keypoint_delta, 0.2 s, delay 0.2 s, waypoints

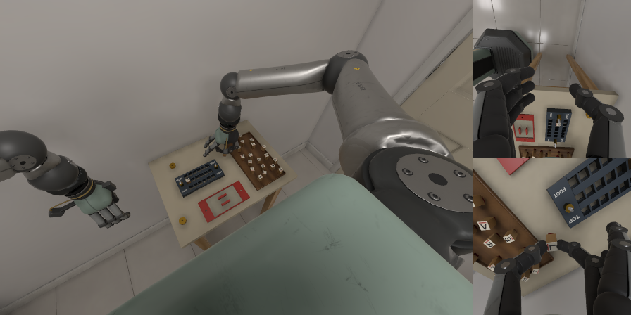R -50 609 449, -13 99 3, -99 -13 -5, 11, tips 0 -15 144, 23 83 143, 0 13 146, -23 83 143. L -387 559 179, 0 100 0, -52 0 86, 52, tips 0 35 145, 23 -34 147, 0 -34 147, -23 -34 147. Base. Head -31 56. Camera 1507, 0 83 56, 100 0 0

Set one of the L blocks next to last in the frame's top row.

R438502460461496498494495529t500512495i500498501m500483493r500494503 L500500500503499496499499504t500499500i500500500m500500500r500500500 B500500500 E503500
